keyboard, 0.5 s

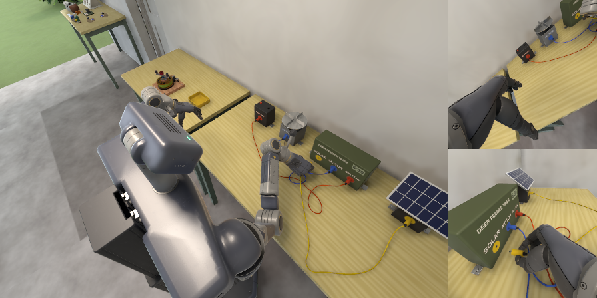R 293 870 579, 50 77 39, 61 0 -79, 2, tips 15 35 124, 16 59 125, 7 44 64, -10 41 57, -21 40 52. L -245 695 745, 0 100 0, -79 0 -62, 96, tips 15 12 123, 21 -106 124, 4 -106 125, -13 -107 122, -28 -104 102. Base. Camera 925, -9 77 63, 99 12 0

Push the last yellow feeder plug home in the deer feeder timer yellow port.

R> d20 f4 w15 e1 x2 middle 0 1 -1 ring -1 2 -2
